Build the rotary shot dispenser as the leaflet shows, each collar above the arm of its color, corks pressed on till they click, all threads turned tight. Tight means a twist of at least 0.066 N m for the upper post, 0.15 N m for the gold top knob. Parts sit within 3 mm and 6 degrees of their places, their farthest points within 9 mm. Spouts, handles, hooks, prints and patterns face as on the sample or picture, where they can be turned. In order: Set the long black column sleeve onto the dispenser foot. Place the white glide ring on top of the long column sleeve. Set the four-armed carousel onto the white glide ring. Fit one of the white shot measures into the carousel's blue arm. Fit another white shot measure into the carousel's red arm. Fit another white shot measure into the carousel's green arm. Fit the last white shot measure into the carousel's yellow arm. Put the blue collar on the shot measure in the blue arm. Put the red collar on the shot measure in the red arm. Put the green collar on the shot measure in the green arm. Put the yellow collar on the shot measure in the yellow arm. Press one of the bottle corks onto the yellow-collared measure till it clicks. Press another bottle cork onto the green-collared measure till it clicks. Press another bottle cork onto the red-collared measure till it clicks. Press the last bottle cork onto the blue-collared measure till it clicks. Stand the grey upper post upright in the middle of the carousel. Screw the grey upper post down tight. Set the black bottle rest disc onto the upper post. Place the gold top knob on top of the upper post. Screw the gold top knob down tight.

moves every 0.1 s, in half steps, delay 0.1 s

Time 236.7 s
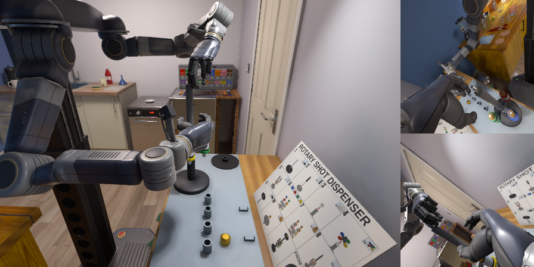C525 R494556392474498597597501526044t515517624i524577626m506576625r490540566l479539559e405568342 L500536426500600501547499588045t515483624i524423626m506424625r490460566l479461559e479508510

L533554518500464498500
L535558522498464498500
L534562526498464500500e484528537
L534568534500462500500
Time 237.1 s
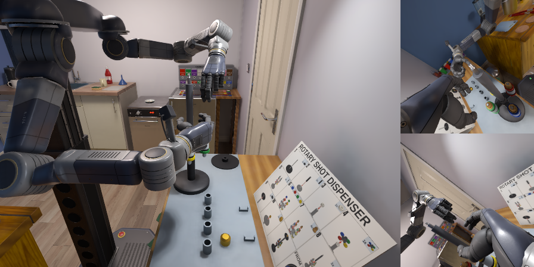C525 R494556392474498597597501526044t515517624i524577626m506576625r490540566l479539559e405569342 L509549430500600500521500598045t515483624i524423626m506424625r490460566l479461559e477514517

L532572540500464498500
L531578544500464498500
L531582548500464498500e474538536
L531584550500468500500e472538532
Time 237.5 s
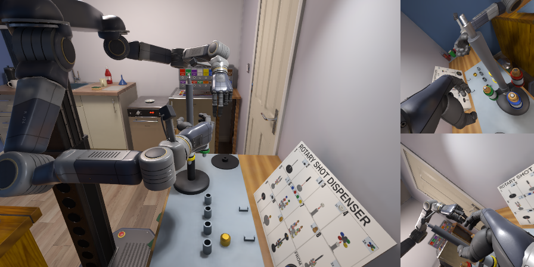C525 R494556392474499597597501526044t515517624i524577626m506576625r490540566l479539559e405568342 L516566439500600500492500600045t515483624i524423626m506424625r490460566l479461559e472522525

L529584552500470500500e472540528
L525586555500470498500e471542524
L523586555500472498500e471542520
L521586555500476500500e471542514
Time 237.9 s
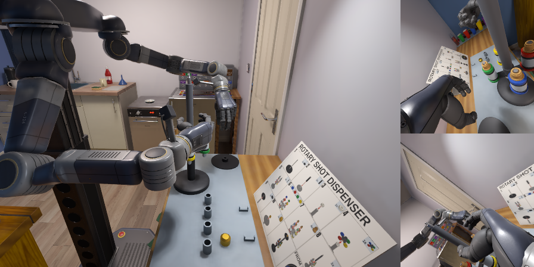C525 R494556393474499597597501526044t515517624i524577626m506576625r490540566l479539559e405569342 L523585450500600500470500595045t515483624i524423626m506424625r490460566l479461559e465531532

L521588553500478500500e472542508
L519588551500480498500e476542501
L517590549500482498500e478542497
L515592545500484500500
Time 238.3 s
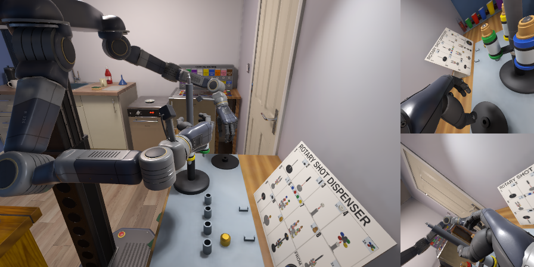C525 R494556393474499597597501526044t515517624i524577626m506576625r490540566l479539559e405568342 L528605462500600500454500589045t515483624i524423626m506424625r490460566l479461559e459540534

L512592539502486500500
L508586530502490498500
L505574520500494498500
L501552510
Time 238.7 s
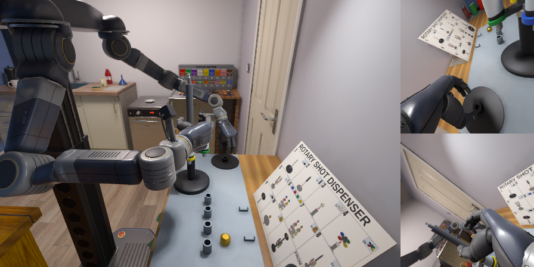C525 R494556393474499597597501526044t515517624i524577626m506576625r490540566l479539559e405569342 L530625470500600500446500584045t515483624i524423626m506424625r490460566l479461559e455550531

L498530504e503506486
L498512502e506498494
Le504498498
hold
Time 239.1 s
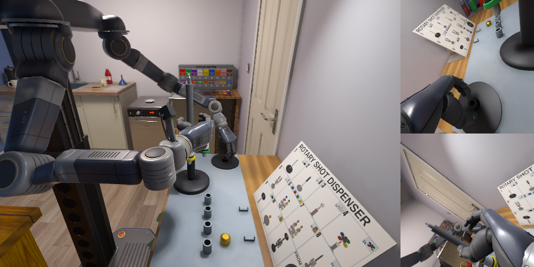C525 R494556393474499597597501526044t515517624i524577626m506576625r490540566l479539559e405568342 L531631471500600500446500584045t515483624i524423626m506424625r490460566l479461559e455553528

hold
hold
hold
L500496498
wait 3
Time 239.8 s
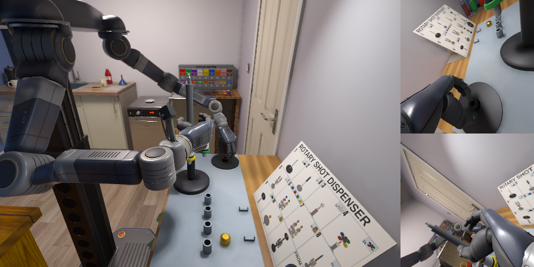C525 R494556393474499597597501526044t515517624i524577626m506576625r490540566l479539559e405568342 L531630470500600500446500584045t515483624i524423626m506424625r490460566l479461559e455553528

L498510500
L498522498
L498524498
L496520500
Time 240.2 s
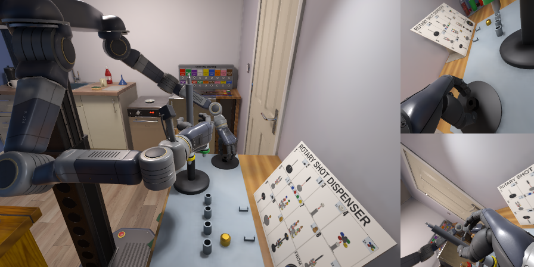C525 R494556393474499597597501526044t515517624i524577626m506576625r490540566l479539559e405568342 L531633470500600500446500584045t515483624i524423626m506424625r490460566l479461559e455554526

L496512502
L498504500
hold
hold
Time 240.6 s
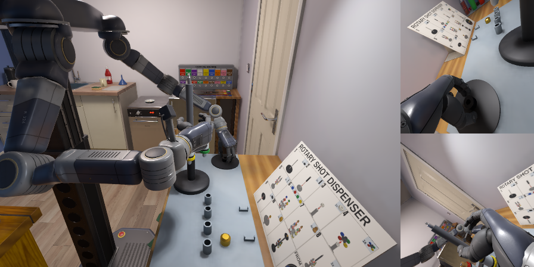C525 R494556393474499597597501526044t515517624i524577626m506576625r490540566l479539559e405568342 L531636470500600500446500584045t515483624i524423626m506424625r490460566l479461559e455555524

Lt500494500i500505500m500504500
Li500506500m500505500
Lt500494500m500505500
Lt500496500i500506500m500505500
Lt500496500i500506500m500505500
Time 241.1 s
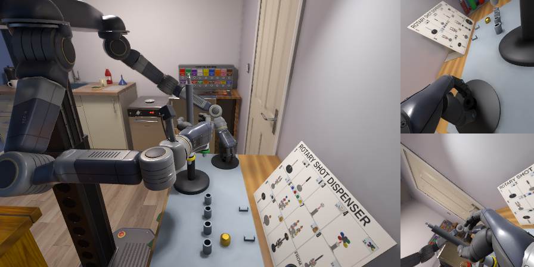C525 R494556393474499597597501526044t515517624i524577626m506576625r490540566l479539559e405568342 L531636470500600500446500584034t515477624i524428626m506428625r490460566l479461559e455555524

Lt500496500i500506500m500505500
Lt500496500i500506500m500505500
Lt500501500i500501500m500505500
Lt500496499i500503499m500502499
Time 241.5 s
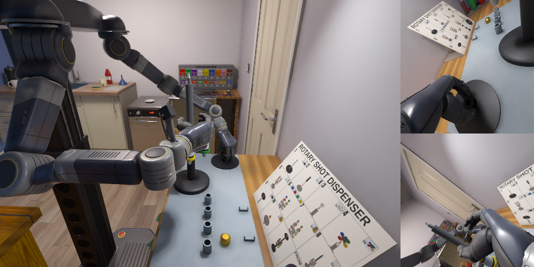C525 R494556393474499597597501526044t515517624i524577626m506576625r490540566l479539559e405568342 L531636470500600500446500584026t515475625i524435626m506434626r490460566l479461559e455555524

Lt501487497i499506498m500504498r500500498l500500498
Lt501480495i499508498m500506497r500500497l501500497
Lt501485496i499506498m500505498
L498494500t501485496i499508498m500507497r500500497l501499497
L498480500m500508497r500500497
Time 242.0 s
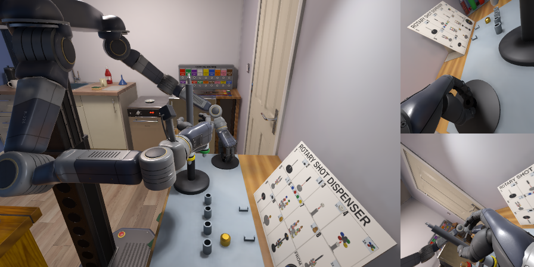C525 R494556393474499597597501526044t515517624i524577626m506576625r490540566l479539559e405568342 L531636470500600500446500584023t515473624i524435625m506434625r490460563l479461557e455555524

L498460500t501485496l500500498
L496434500t501483495i498509497m500509497r500500497l500500498
L496410498t501482495i498510497l500500498e506460538
L494396496t502480494m500510496r500499497l500499498e510450539
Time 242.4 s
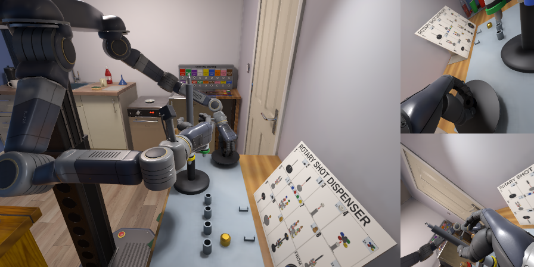C525 R494556393474499597597501526044t515517624i524577626m506576625r490540566l479539559e405568342 L531626470500600500446500584023t515473624i524436625m506434625r490460560l479460554e454552528

L492392494l500499498e510450535
L492394492e510452529
L492392492r499499498e511450525
L489392491e511448521
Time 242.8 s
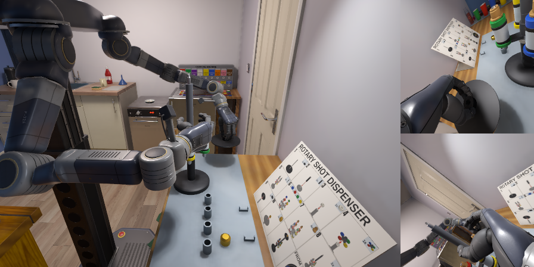C525 R494556393474498597597501526044t515517624i524577626m506576625r490540566l479539559e405568342 L530603469500600500446500584023t516473624i524436625m507434625r490459557l479459552e456541537

L485394489l500499499e511448517
L485394487e513446513
L483394485r500498499e513448509
L481394483e514446505
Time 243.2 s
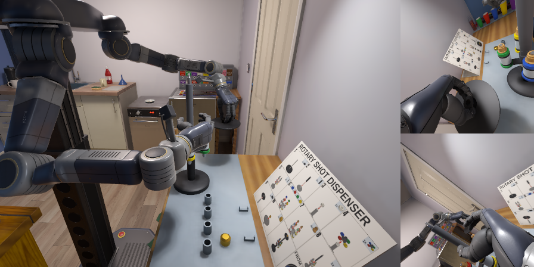C525 R494556393474499597597501526044t515517624i524577626m506576625r490540566l479539559e405568342 L527579466500600500446500584023t516473624i524436625m507434625r490458556l478458551e458530542

L481396483e512448503
L479396479e514446499
L475398477e514448495
L472400474e514444493
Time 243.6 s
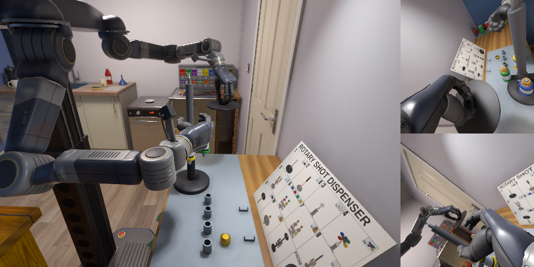C525 R494556393474499597597501526044t515517624i524577626m506576625r490540566l479539559e405568342 L523557462500600500446500584023t516473624i524436625m507434625r490457555l478458551e460518543

L470400470e515442489
L464404466e513444485
L460406464e515444479
L456414458e513450479
